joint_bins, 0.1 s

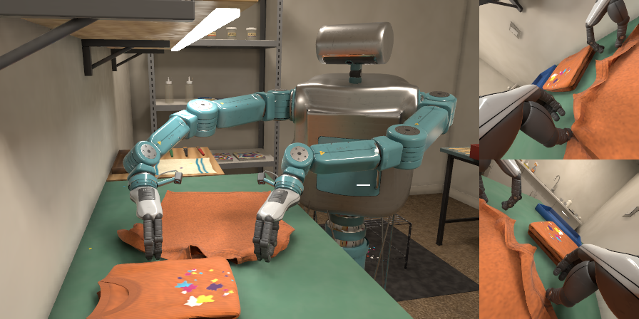R joints 101 42 -108 41 -33 40 121, 732 -370 26, 18 11 -98, 83 52 21, 27, tips 15 26 124, 21 68 125, 4 67 125. L joints 91 -15 -87 50 31 -64 70, 664 -140 26, 21 -3 -98, -97 13 -21, 26, tips 15 -26 124, 21 -68 125, 4 -68 125. Torso joints 185. Base. Camera 1398 35 414, -92 -30 -24, -31 95 0

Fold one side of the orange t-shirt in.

133 130 125 133 126 127 133 108 128 124 128 128 133 128 128 132 128 129 130 129 133 126 126 130 109 128 132 128 128 123 128 128 123 128 128 128 128 128
